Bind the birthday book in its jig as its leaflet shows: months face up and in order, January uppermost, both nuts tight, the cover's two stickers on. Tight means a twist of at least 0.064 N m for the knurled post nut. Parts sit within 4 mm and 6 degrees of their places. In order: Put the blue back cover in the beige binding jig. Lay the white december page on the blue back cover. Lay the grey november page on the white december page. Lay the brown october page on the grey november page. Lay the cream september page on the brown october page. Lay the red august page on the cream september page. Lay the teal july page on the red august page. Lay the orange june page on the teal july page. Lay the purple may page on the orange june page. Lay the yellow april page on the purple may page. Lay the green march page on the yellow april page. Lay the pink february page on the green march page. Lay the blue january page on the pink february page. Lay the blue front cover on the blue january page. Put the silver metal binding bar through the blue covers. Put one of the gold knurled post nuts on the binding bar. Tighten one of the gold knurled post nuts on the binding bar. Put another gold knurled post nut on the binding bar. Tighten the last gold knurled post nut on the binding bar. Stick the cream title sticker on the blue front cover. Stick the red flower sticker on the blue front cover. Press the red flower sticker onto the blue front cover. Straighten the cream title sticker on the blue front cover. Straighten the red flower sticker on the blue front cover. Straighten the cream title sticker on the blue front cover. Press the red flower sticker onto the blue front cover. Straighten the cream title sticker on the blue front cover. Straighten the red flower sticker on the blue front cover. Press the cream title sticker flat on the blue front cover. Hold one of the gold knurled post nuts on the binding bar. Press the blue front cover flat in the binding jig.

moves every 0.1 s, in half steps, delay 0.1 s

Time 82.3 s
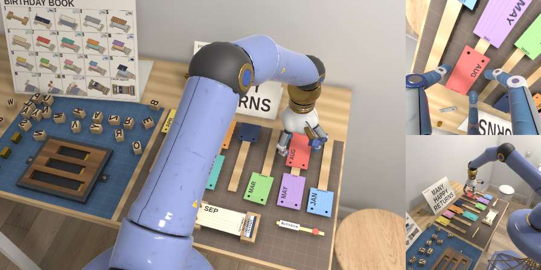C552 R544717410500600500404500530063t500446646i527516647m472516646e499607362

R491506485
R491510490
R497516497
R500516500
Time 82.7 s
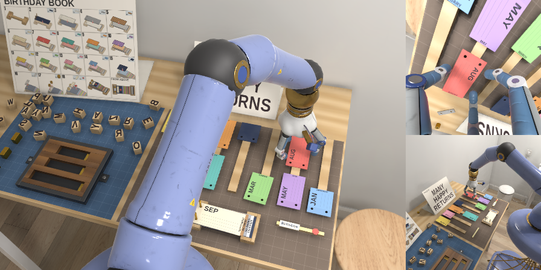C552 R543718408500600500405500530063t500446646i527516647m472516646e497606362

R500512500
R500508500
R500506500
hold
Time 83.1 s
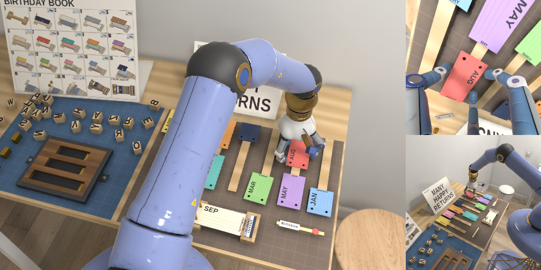C552 R543721408500600500405500530063t500446646i527516647m472516646e498608363

hold
hold
Rt500513500i495496500m505498501
hold
Rt500512500i495496500m505497501
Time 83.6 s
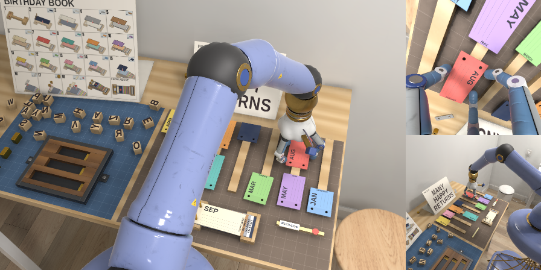C552 R543722408500600500405500530060t500449646i526516647m473516647e498608363

Rt500512500i495496500m505496500
Rt500511500i495496500m505495500
Rt500512499m506494499
Rt500514498i494494499m505494499
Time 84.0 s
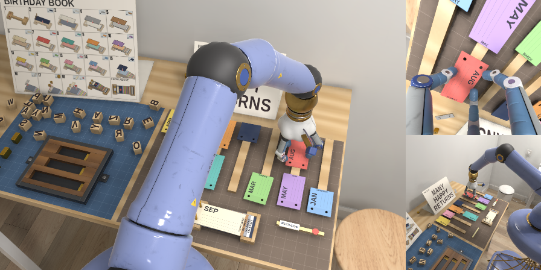C552 R543721408500600500405500530049t500458647i523514648m477515648e498608363

Rt500517496i494493498
Rt500518496
hold
hold
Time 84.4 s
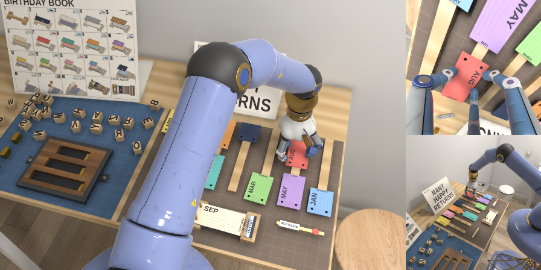C552 R543721408500600500405500530048t500459648i523515649m477515649e498608363

R497484501
R494462498500504500500
R484442487500518500500t500504498
R470436473500534500500t500506497
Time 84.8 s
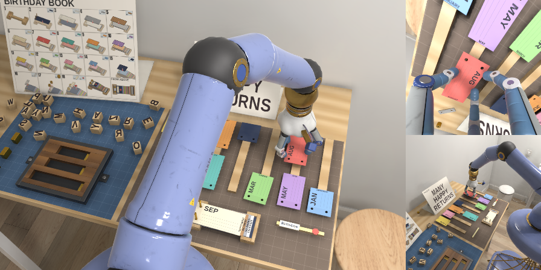C552 R543717408500600500405500531048t500461648i522517649m477517649e497605362

R454458460500548500500t500507497
R441482450499560502500t500512496
R441496450499564502500t500516496e444466490
R444498451497566501500i495493498e445472492
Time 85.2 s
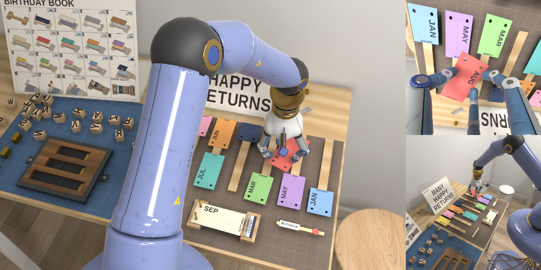C552 R533708400500600501421500562048t500458646i522515649m477515649e488592357

R444498453497568501500e449472488
R442498451498570499500
R442500452498568499500
R442500452499568502500
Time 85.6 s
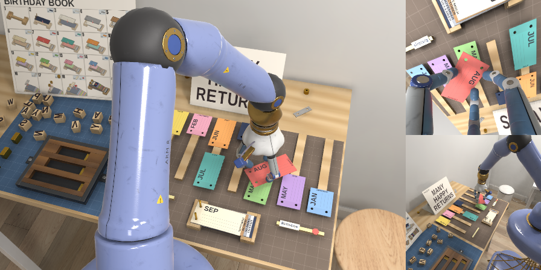C552 R519708387501600501469500595048t500460646i522516649m478516649e476586354

R442498451499566502500
R438498446497560501500
R431500441497550501500e450476473
R429502441500538500500e456476471
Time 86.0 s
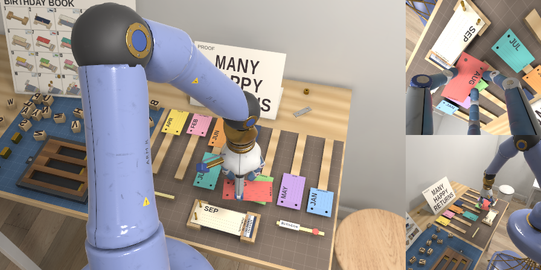C552 R505707376500600500517499599048t500460646i522516649m478516649e466580349

R444506453500522500500e473482476
R463508468
R479508483
R490504492
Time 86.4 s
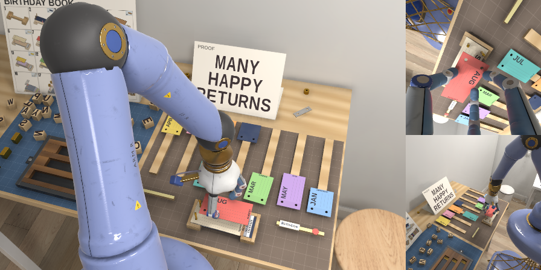C552 R495709366500600501530499595048t500460646i522516649m478516649e460576343

R497500497
R498500499
hold
R500500500
hold
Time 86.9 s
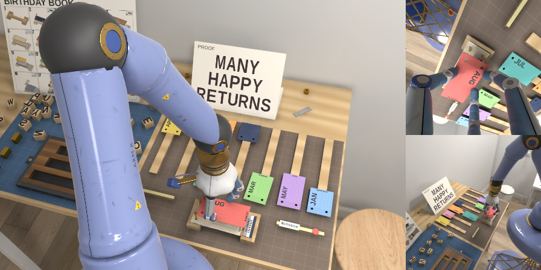C552 R494709366500600500530499595048t500460646i522516649m478516649e460576343

hold
R487500501504500500500
R477502504507500499500
R480502502505500498500
R488504504
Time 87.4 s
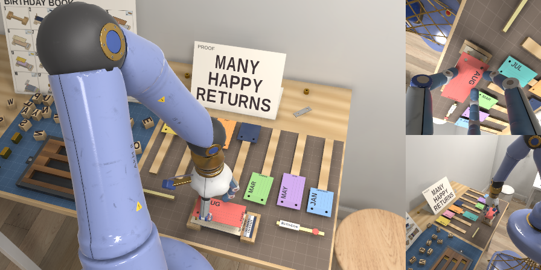C552 R490710366501600504530496595048t500460646i522516649m478516649e460575342

R495506502
R499504502
hold
R498502499
